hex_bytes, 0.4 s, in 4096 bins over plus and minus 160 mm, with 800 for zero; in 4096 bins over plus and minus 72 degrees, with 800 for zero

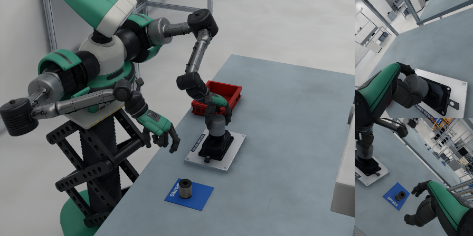R -68 955 1300, -1 100 1, 97 1 -24, 60, tips 15 9 124, 24 84 125, 6 84 125, -10 40 66, -21 39 60. L 124 1030 1532, 1 100 1, -89 1 -45, 50, tips 16 -14 124, 24 -78 125, 6 -80 125, -10 -43 56, -22 -41 51. Base. Camera 1151, -1 55 84, 100 2 0

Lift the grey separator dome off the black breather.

80080080080080080061980080080080080080080080080080080080080080080080780D7C97F67F8349A26800800800800800800800800800800800800800800800800800800
